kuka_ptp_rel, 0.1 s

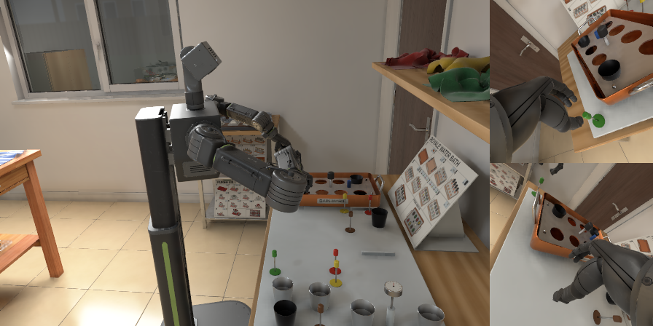R joints 69 53 -87 134 45 -61 44, 407 -80 109, 2 0 -100, 73 69 1, 66, tips 13 0 105, 20 78 106, 6 79 106, -8 34 55, -18 33 50. L joints 73 82 -86 134 48 -59 57, 432 277 129, 0 0 -100, -99 11 0, 27, tips 13 -20 104, 20 -60 105, 5 -59 105, -8 -34 56, -18 -33 50. Torso joints 752. Base. Camera 61 -1298 709, 11 93 -35, 99 -14 -6

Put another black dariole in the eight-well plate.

R: PTP_REL {A1 0.02, A2 5.50, A3 -0.63, A4 1.53, A5 1.57, A6 3.02, A7 -3.25}
R: GRIP(65.6)
